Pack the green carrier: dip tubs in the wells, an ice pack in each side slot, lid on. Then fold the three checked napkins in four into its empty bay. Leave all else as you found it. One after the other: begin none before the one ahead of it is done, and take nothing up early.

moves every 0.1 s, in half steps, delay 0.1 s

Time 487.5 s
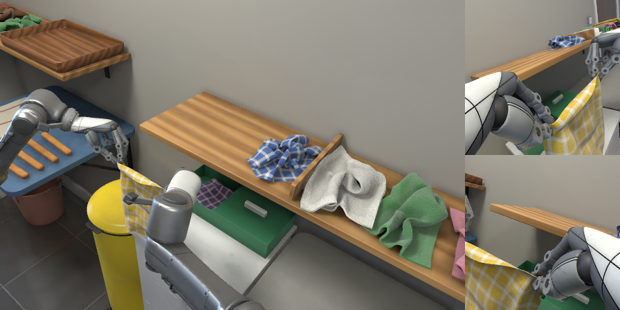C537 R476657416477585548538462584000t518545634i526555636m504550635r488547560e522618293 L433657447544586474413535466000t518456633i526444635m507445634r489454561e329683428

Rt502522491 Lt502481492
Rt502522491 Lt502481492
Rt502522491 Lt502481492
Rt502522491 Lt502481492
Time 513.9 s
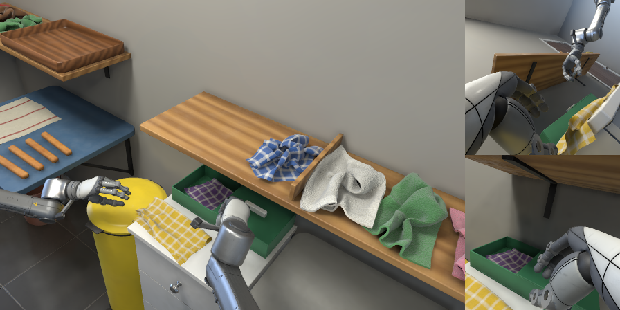C537 R506686424473585545542469585025t515530634i526571635m507571635r489544571e519631295 L426714466591542500459588522049t513482634i525417635m507416635r489456571e308672434

L516498500492524506500
L517500499492526506500
L517498499494526505500
L517500499494526505500
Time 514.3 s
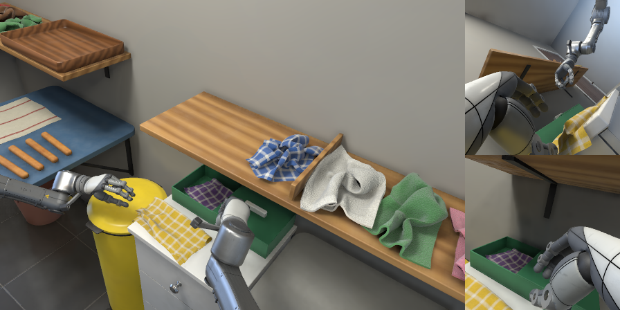C537 R506686424473585545542469585025t515530634i526571635m507571635r489544571e519631294 L430715465587545479460588526049t513482634i525417635m507416635r489456571e318668442

L517500499494526505500
L517498499493524504500
L519498498493524504500
L517498499494524505500
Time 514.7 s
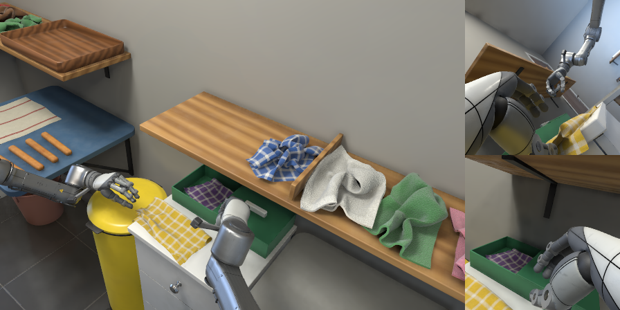C537 R506686424473585545542469585025t515530634i526571635m507571635r489544571e519631294 L433715464581546463462589527049t513482634i525417635m507416635r489456571e332667446

L516498500494522505500
L512498498495518504500
L509498498497512503500
L505496496498506501500
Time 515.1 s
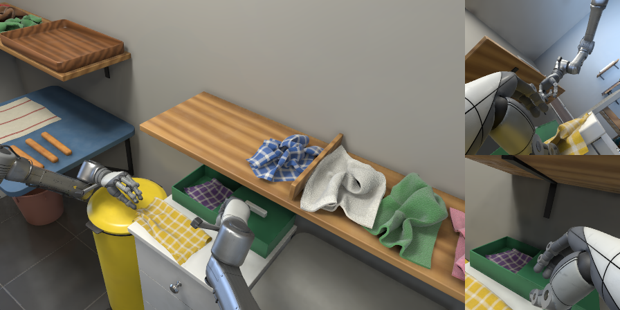C537 R506686424473585545542469585025t515530634i526571635m507571635r489544571e519631294 L436715464574546451464589529050t513482634i525417635m507416635r489456571e345667446

hold
hold
L499498498
hold
hold
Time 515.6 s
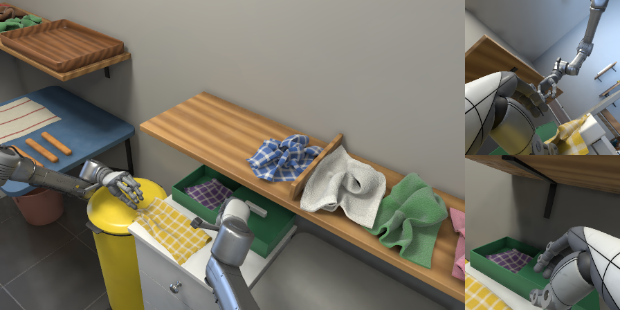C537 R506686424473585545542469585025t515530634i526571635m507571635r489544571e519631294 L436715464574546451464589529050t513482634i525417635m507416635r489456571e346667445

L502498496
L503500495
L506502492
L508504491
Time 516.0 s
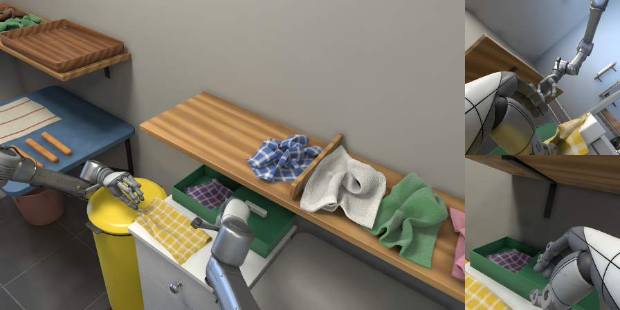C537 R506686424473585545542469585025t515530634i526571635m507571635r489544571e519631294 L437716464574546451464589529050t513482634i525417635m507416635r489456571e347667445

L510504490
L511504488
L513500487
L511496488
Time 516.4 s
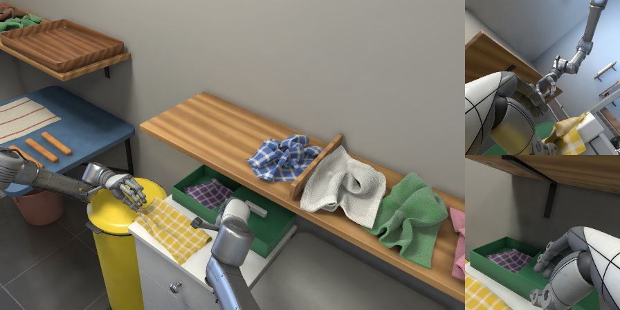C537 R506686424473585545542469585025t515530634i526571635m507571635r489544571e519631294 L439717462574546451464589529050t513482634i525417635m507416635r489456571e350668444

L511494488
L508494488
L504494486
L497494484
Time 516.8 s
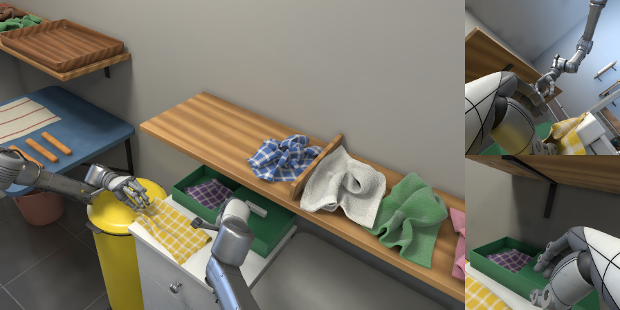C537 R506686424473585545542469585025t515530634i526571635m507571635r489544571e519631294 L442716459574546451464589529050t513482634i525417635m507416635r489456571e348668444

L495494484
L490494485
L487494485
L489492483
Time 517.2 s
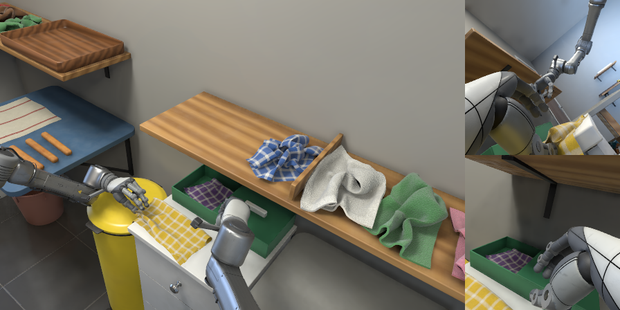C537 R506686424473585545542469585025t515530634i526571635m507571635r489544571e519631294 L440716457574547451464588529050t513482634i525417635m507416635r489456571e343667445

L490492485
L490494485
L487496485
L487496485
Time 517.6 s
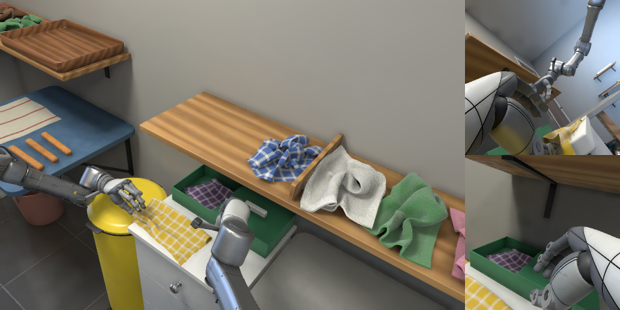C537 R506686424473585545542469585025t515530634i526571635m507571635r489544571e519631294 L439715454574546451464588529050t513482634i525417635m507416635r489456571e338667446

L489496486
L489496486
L487496490
L485498494
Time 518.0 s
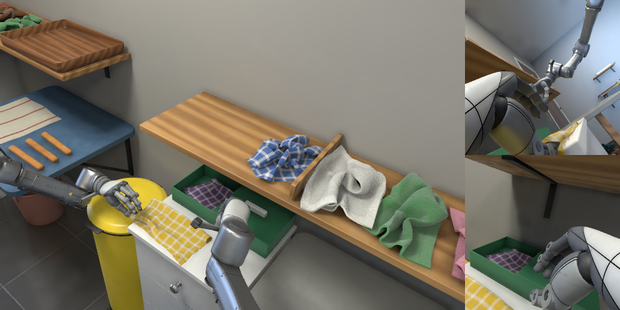C537 R506686424473585545542469585025t515530634i526571635m507571635r489544571e519631294 L436715451574546451464588529050t513482634i525417635m507416635r489456571e333667446

L483500498
L483500498
L487500500
L492500499
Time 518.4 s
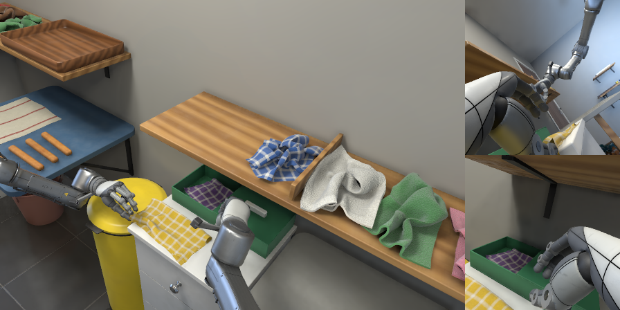C537 R506686424473585545542469585025t515530634i526571635m507571635r489544571e519631294 L433715451574546451464589529050t513482634i525417635m507416635r489456571e331666446

hold
L497498500
hold
hold
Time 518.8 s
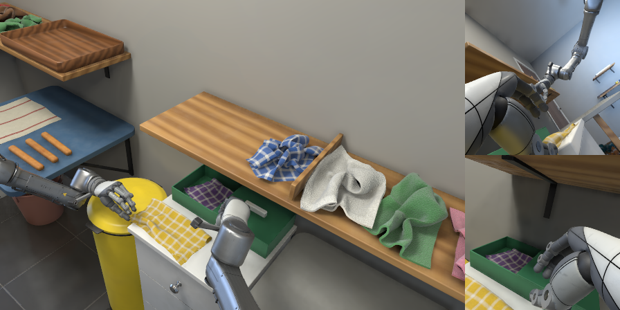C537 R506686424473585545542469585025t515530634i526571635m507571635r489544571e519631294 L432715452574546451464589529050t513482634i525417635m507416635r489456571e331666446

hold
L496498501502498499500t500502500i500498500m500499500
L493500504500494497500m500498500
L486504509501486494500
L482506512502482490500
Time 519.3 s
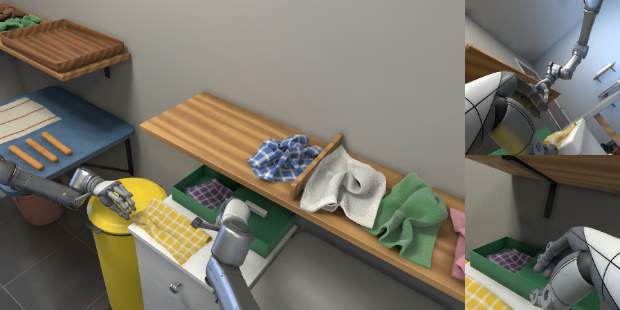C537 R506686424473585545542469585025t515530634i526571635m507571635r489544571e519631294 L432715452576545453464589528052t513484634i525415635m507415635r489456571e328667445

L480508514503480487500
L486508514503478487500
L493510511501478489500
L496512508500478490500
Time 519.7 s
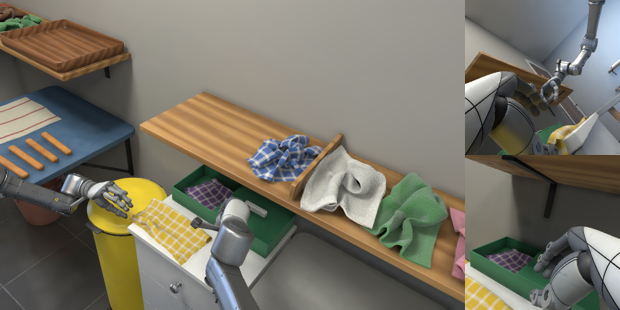C537 R506686424473585545542469585025t515530634i526571635m507571635r489544571e519631294 L429717456585540466467591525053t513484634i525415635m507414635r489456571e323672440

L501510507500478490500
L502510506500478487500
L505512503500476487500
L507514505501476489500
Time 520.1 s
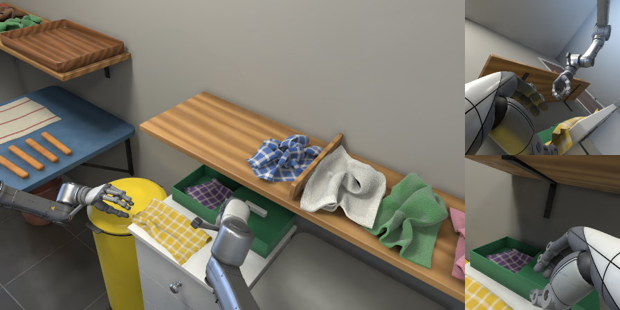C537 R506686424473585545542469585025t515530634i526571635m507571635r489544571e519631294 L429719459593532480472594519053t513484634i525415635m507414635r489456571e322678434

L508512506501476489500
L506514508500478490500
L508514506498478488500
L508514504500478487500
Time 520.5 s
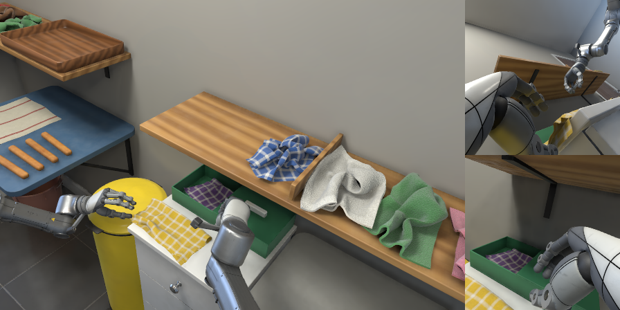C537 R506686424473585545542469585025t515530634i526571635m507571635r489544571e519631294 L432723461597523497477596514053t513484634i525415635m507414635r489456571e325684427

L507510505501478489500
L507508505501482492500
L503506503501486494500
L503504500500492497500
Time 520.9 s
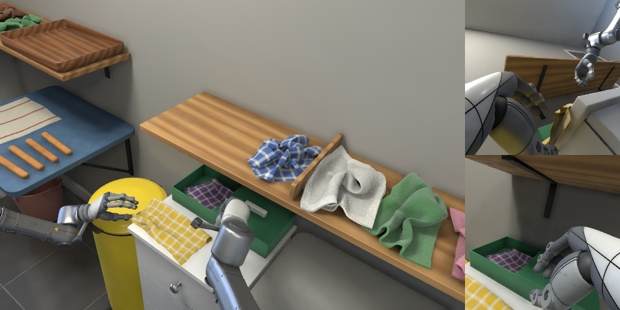C537 R506686424473585545542469585025t515530634i526571635m507571635r489544571e519631294 L433725463598517509482598512053t513484634i525415635m507414635r489456571e328688421

L500500500499496498500
hold
hold
hold
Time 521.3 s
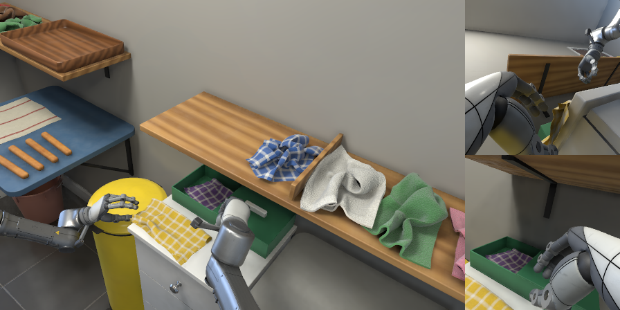C537 R506686424473585545542469585025t515530634i526571635m507571635r489544571e519631294 L433725463598516512483598511053t513484634i525415635m507414635r489456571e328688420

L503498497501500502500
L509498498
L516496497503500503500
L520496496504500505500
L523494497504500505500
